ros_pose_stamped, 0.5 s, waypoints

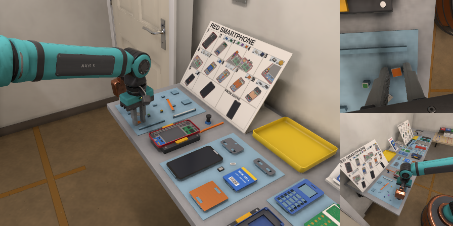R 625 89 15, 0 0 -100, -100 0 0, 23. Camera 195 -590 594, 53 63 -57, 76 -65 0
pose: {position: {x: 0.6248, y: 0.0885, z: 0.0146}, orientation: {x: 0.707, y: -0.708, z: -0.001, w: 0.001}}
gripper: {position: 0.0227}

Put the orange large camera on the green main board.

pose: {position: {x: 0.6248, y: 0.0882, z: 0.0148}, orientation: {x: 0.707, y: -0.708, z: -0.001, w: 0.001}}
gripper: {position: 0.0127}
